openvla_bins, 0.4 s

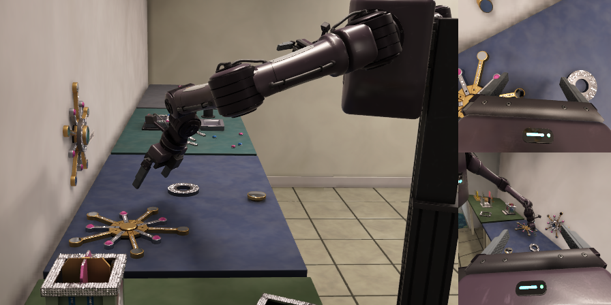R 210 -312 1679, -66 25 -71, -70 -55 45, 110. L -213 70 1433, -48 72 50, 53 -21 82, 110. Base. Camera 539, 3 -96 -27

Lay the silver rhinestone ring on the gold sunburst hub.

128 128 128 128 128 128 255 172 115 185 128 119 126 254 128 128 128
